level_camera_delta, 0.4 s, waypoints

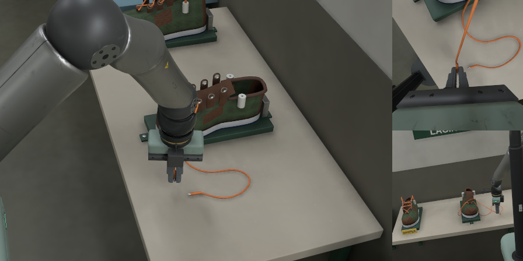R -2 882 810, 0 100 3, 100 0 2, 5. Camera 932, 3 68 74, 100 -5 0

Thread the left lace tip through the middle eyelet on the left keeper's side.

R495519496500516500495
